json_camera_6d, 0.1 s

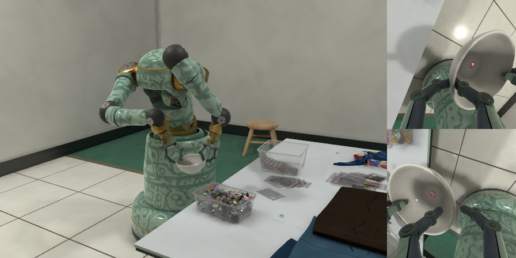R -58 111 1329, 44 87 21, -88 36 31, 20, tips 0 -15 96, 0 16 97. L 42 114 1316, -30 89 34, -94 -33 4, 0, tips 0 4 95, 0 -3 92. Camera 526, -1 -97 -24
{"right": {"position": [-0.058, 0.111, 1.329], "rotation": [-0.192, 0.320, -0.928, -0.879, 0.365, 0.308], "gripper": 0.020, "thumb": [0.000, -0.015, 0.096], "index": [0.000, 0.016, 0.097]}, "left": {"position": [0.042, 0.114, 1.316], "rotation": [-0.145, 0.310, -0.940, -0.943, -0.331, 0.036], "gripper": 0.000, "thumb": [0.000, 0.004, 0.095], "index": [0.000, -0.003, 0.092]}}

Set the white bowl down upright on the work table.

{"right": {"position": [-0.071, 0.093, 1.328], "rotation": [-0.192, 0.320, -0.928, -0.879, 0.365, 0.308], "gripper": 0.030, "thumb": [0.000, -0.021, 0.096], "index": [0.000, 0.022, 0.097]}, "left": {"position": [0.041, 0.113, 1.316], "rotation": [-0.145, 0.309, -0.940, -0.942, -0.334, 0.035], "gripper": 0.000, "thumb": [0.000, -0.025, 0.066], "index": [0.000, 0.029, 0.056]}}
